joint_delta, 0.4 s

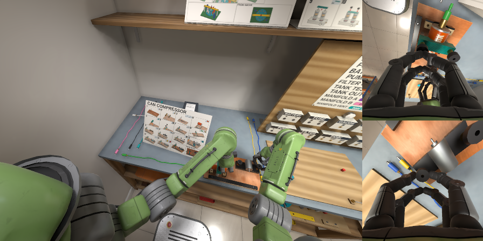R joints 21 0 46 64 124 143 53, 497 -358 70, 0 0 -100, 64 77 0, 21, tips 18 -18 146, 18 19 147, -18 7 142, -18 -5 142. L joints -42 -10 64 64 58 -134 -72, 406 -141 142, 7 -25 -97, 97 23 1, 0, tips 18 4 145, 18 -5 146, -18 -5 146, -18 5 146. Torso joints 780. Base. Camera 108 17 766, 65 15 -74, 23 -97 0

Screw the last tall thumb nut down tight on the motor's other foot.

R506509471532481524665484t500521491i500470486m500486493r500514493 L503498485504494516488500t500483492i500527486m500524486r500476486 B500500500
